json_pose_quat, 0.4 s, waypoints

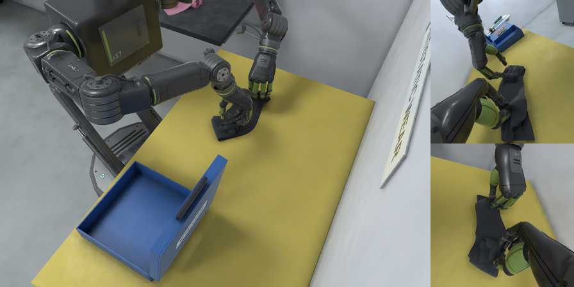R 458 85 60, -12 -21 -97, 52 82 -24, 27, tips 15 25 124, 21 67 125, 4 67 125, -12 66 122, -27 68 110. L 445 215 49, 6 -12 -99, -38 91 -14, 1, tips 16 -32 124, 21 -48 125, 6 -48 126, -12 -47 121, -28 -49 109. Base. Camera 921 -498 906, -40 44 -80, 74 67 0
{"right": {"position": [0.458, 0.085, 0.060], "rotation": [0.029, -0.274, -0.954, 0.118], "gripper": 0.027, "thumb": [0.015, 0.025, 0.124], "index": [0.021, 0.067, 0.125], "middle": [0.004, 0.067, 0.125], "ring": [-0.012, 0.066, 0.122], "little": [-0.027, 0.068, 0.110]}, "left": {"position": [0.445, 0.215, 0.049], "rotation": [0.019, -0.198, 0.978, -0.068], "gripper": 0.001, "thumb": [0.016, -0.032, 0.124], "index": [0.021, -0.048, 0.125], "middle": [0.006, -0.048, 0.126], "ring": [-0.012, -0.047, 0.121], "little": [-0.028, -0.049, 0.109]}, "base": [0.000, 0.000, 0.000]}

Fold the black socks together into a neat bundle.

{"right": {"position": [0.423, 0.014, 0.097], "rotation": [0.009, -0.276, -0.960, 0.047], "gripper": 0.061, "thumb": [0.015, 0.009, 0.124], "index": [0.021, 0.085, 0.125], "middle": [0.004, 0.085, 0.125], "ring": [-0.012, 0.085, 0.122], "little": [-0.027, 0.087, 0.110]}, "left": {"position": [0.456, 0.168, 0.092], "rotation": [0.009, -0.112, 0.994, 0.004], "gripper": 0.000, "thumb": [0.020, -0.068, 0.107], "index": [0.018, -0.028, 0.114], "middle": [0.005, -0.036, 0.119], "ring": [-0.012, -0.046, 0.121]}}
